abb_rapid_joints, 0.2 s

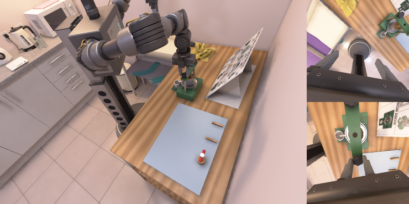R joints 114 25 -115 108 -70 17 102, 506 -194 205, 0 0 -100, 93 -37 0, 28. L joints 134 21 -86 121 -84 45 -166, 367 121 413, 0 0 -100, 0 -100 0, 110. Torso joints 714. Camera 484 -844 766, -19 63 -76, 98 7 -19
T_ROB_R: MoveAbsJ [114.5,25.3,-114.9,108.1,-70.2,16.9,102.3], vmax, fine, tool0;
T_ROB_R: g_MoveTo 28.1;
T_ROB_L: MoveAbsJ [133.6,21.2,-85.8,121.2,-83.9,44.9,-165.9], vmax, fine, tool0;
T_ROB_L: g_MoveTo 110.0;
Set_torso [714.4];

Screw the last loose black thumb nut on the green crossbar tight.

T_ROB_R: MoveAbsJ [114.3,25.3,-114.6,108.0,-70.4,16.9,110.3], vmax, fine, tool0;
T_ROB_R: g_MoveTo 18.2;
T_ROB_L: MoveAbsJ [133.6,21.3,-85.8,121.2,-83.9,45.0,-165.9], vmax, fine, tool0;
